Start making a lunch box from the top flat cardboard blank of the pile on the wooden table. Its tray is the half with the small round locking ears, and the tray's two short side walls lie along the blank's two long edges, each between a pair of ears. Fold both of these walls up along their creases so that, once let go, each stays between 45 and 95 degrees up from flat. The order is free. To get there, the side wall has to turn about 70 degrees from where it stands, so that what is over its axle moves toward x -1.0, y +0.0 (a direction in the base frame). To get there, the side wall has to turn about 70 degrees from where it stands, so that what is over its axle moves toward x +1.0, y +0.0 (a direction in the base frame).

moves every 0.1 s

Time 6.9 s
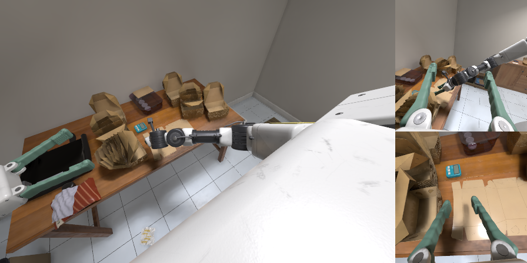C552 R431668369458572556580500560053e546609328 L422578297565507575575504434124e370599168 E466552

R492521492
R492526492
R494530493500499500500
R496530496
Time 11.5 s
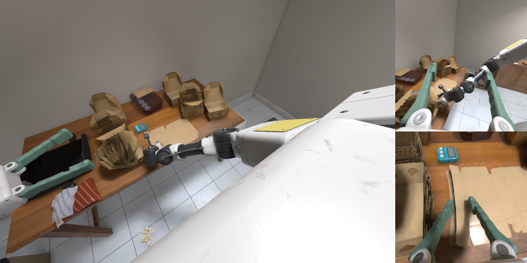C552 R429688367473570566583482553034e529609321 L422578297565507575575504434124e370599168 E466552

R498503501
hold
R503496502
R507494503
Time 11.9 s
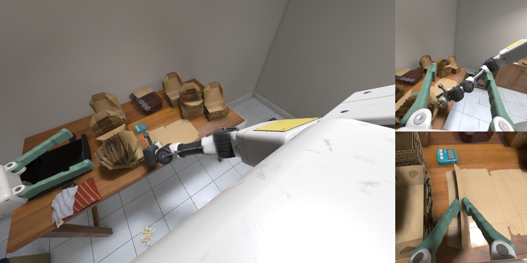C552 R429686368473570566583482553001e529609322 L422578297565507575575504434124e370599168 E466552

R508495503
R507496505
R503496504
hold
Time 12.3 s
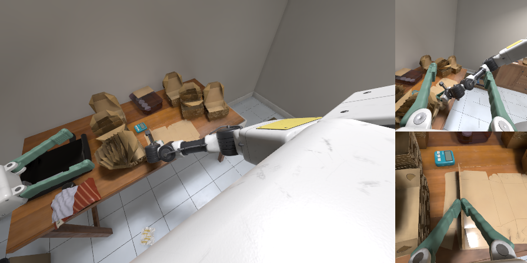C552 R432685369473570566583482553000e533609324 L422578297565507575575504434124e371599168 E466552

hold
hold
R500492500 L500500500500500500460
R501483500 L500500500500500500460
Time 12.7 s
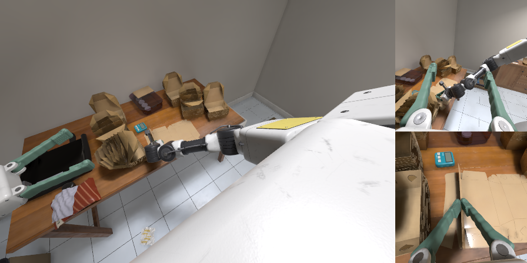C552 R432682369473570566583482553000e534608324 L422578297565507575575504434124e371599168 E466552

R501473501 L500500500500500500460
R501465500
R501456501500501500500 L500500500500500500460
R501450501 L500500500500500500460
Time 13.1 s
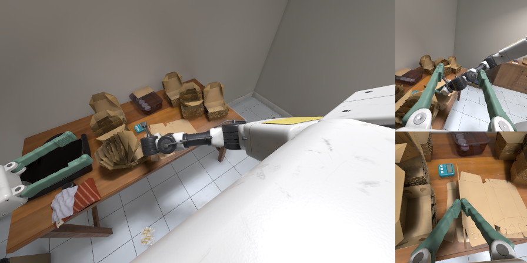C552 R432665369473570566583483553000e537606329 L422578297565507575575504434082e371599168 E466552

R503447503500502500500 L500500500500500500470
R503447503
R504448503500502500500
R505449502500504500500
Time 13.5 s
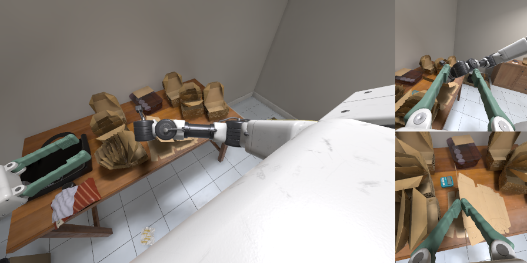C552 R434642371474571566585483551000e539606330 L422578297565507575575504434060e370599168 E466552

R506452495496509503500
R507458486492513507500 L499500500499499499500
R508470480490515510500e491506488 L495502501496498496500
R508481477489517512500e493505490 L490503503492497492500
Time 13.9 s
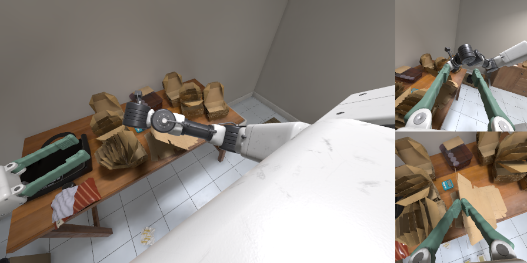C552 R437625364477576561594500535000e535609325 L420578298564507576577498436060e371599168 E466552

R506489476488517513500e494507489 L485505505488495488500
R506493476487517513500 L481507506486493485500
R505495474487517513500 L481506505484492484500
R505496474488517513500 L482505504484493484500
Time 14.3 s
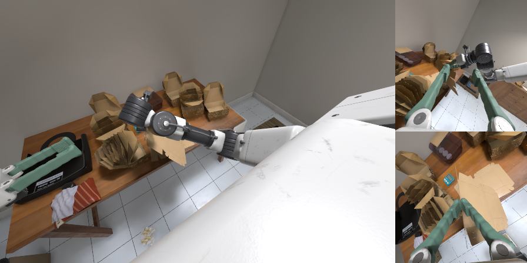C552 R440622353476582551597524507000e533612319 L412581300558511581579467448060e371599167 E466552

R505498475487516512500 L483505502484493484500
R505499476487516512500 L485504501484492484500
R505499476487516513500 L486502498484492484500
R504498476488516513500 L488502495484493484500
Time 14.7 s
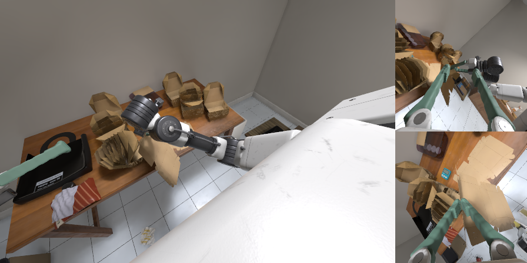C552 R443621342470586541588542477000e534616314 L406582299552517584571437468060e370597165 E466552

R503498477487516513500 L491501492484493484500
R503497478487516513500 L492499490484492484500
R503498479487516513500e505506493 L493499488484493484500
R502498479487516512500e506505494 L494499487484493484500
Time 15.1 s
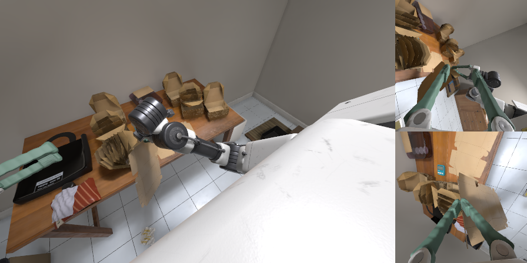C552 R444620333462586532569550448000e536620309 L402582295548525584555416494060e367593162 E466552

R502498480487516512500e506507490 L495498487484493483500
R501497481487516513500 L495497486484493483500
R501498482487516513500 L496497484484493484500
R500497483488516513500 L497496484484493484500
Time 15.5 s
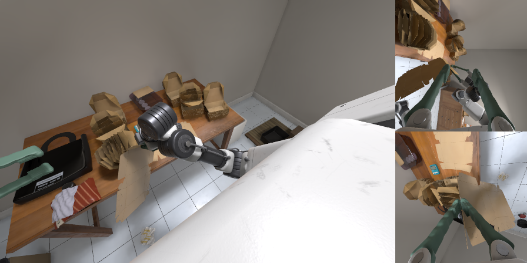C552 R444619324452584526543548424000e539623304 L400581288546533582531407520060e365586157 E466552

R500497483488516513500 L497497484484493483500
R500497484487516513500 L497497484484493484500
R500497484487516513500 L497497483484493484500e495486494
R499498484487516513500 L497496482484493483500
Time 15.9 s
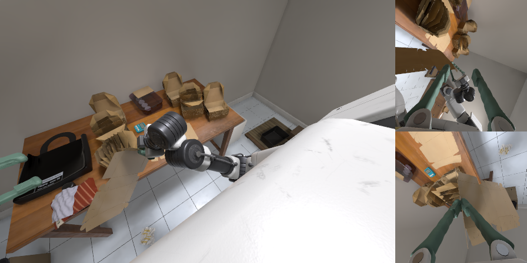C552 R444618317442578524512537408000e544626300 L399579281546541578504411545060e363580153 E466552

R499497484487516513500 L498496482484493483500
R499497484487516514500 L498496483484493484500
R500497485488516514500e520501507 L498496483484493484500
R500497486488515513500e519497515 L498496483484493484500
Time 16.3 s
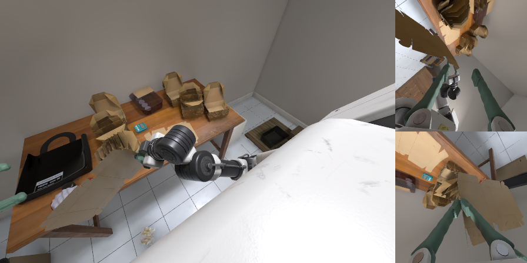C552 R444616310433569526483519403000e552627301 L398577273549548573476427564060e361573150 E466552

R500497488489513511500e515494517 L498496486486495486500
R499497489491510509500 L499497489490496489500
R499498492493507507500 L499499491493497492500
R500499494495505505500 L499499494495498495500
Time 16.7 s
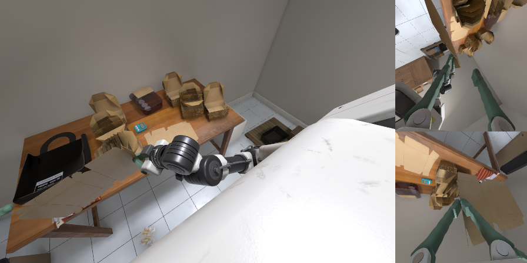C552 R444615306428564527467504406000e558624310 L397576268552550569462441571060e360569147 E466552

R500500496 L499499497497499498500
hold
R500500498499500500500
L500500499500500500500
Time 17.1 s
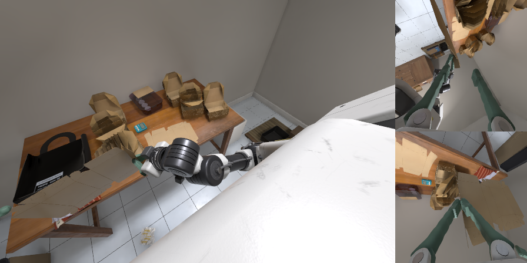C552 R444615306428563528466502406000e558623313 L397576268552551569461443572060e360568147 E466552

R500500501 L500500500
hold
hold
E502500
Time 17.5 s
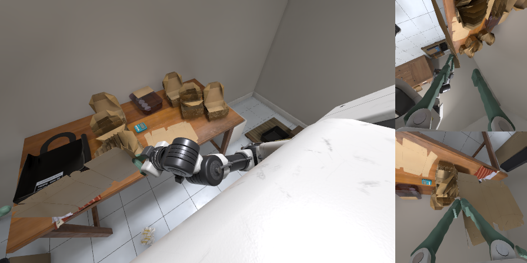C552 R444615306428563528466502406000e558623313 L397576268552551569461443572060e360568147 E466552

E518500
E547500
E581500
E606499
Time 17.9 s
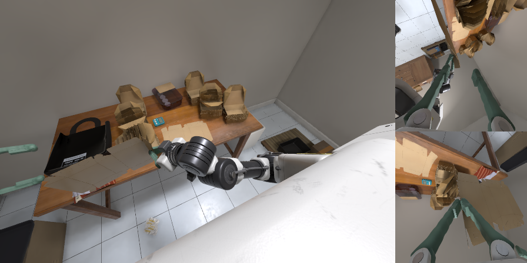C552 R462615316436563543446502416000e575623298 L408576290566551555478443579060e345568181 E479552

E614499
E604499
E576500
hold
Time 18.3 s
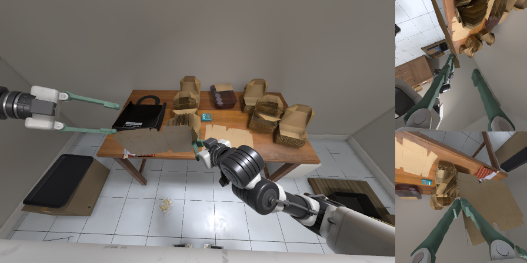C552 R500615325459563566416502446000e596623261 L440576322583551523512443581060e338568249 E503552

hold
hold
hold
hold
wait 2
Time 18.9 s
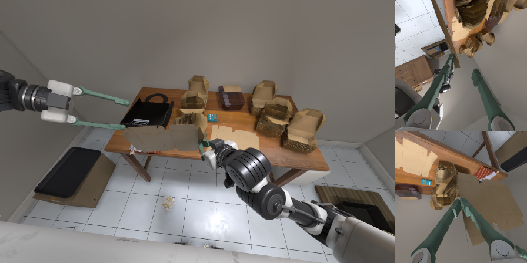C552 R504615325462563567414502449000e597623258 L444576325584551520515443581060e339568255 E506552

L504508496501497498500
L509516493502493496500
L514524492502489494500
L516528494502488494500
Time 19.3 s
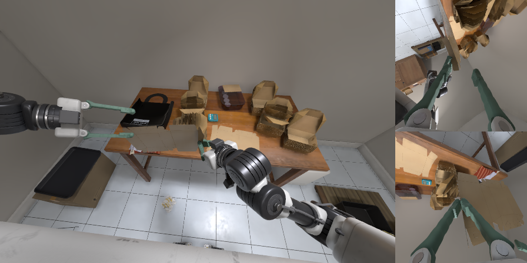C552 R504615325462563567414502449000e597623257 L448584322584544531501441580060e342580247 E506552

L516527500502491496500
L514523507501495498500
L512519511500498499500
L510515511e511514508
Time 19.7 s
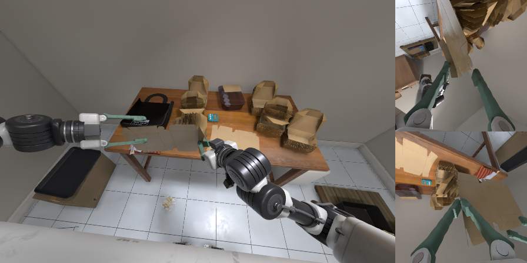C552 R504615325462563567414502449000e597623258 L454594325583541538494440579060e348593243 E506552

L507511509
L505508506
hold
hold
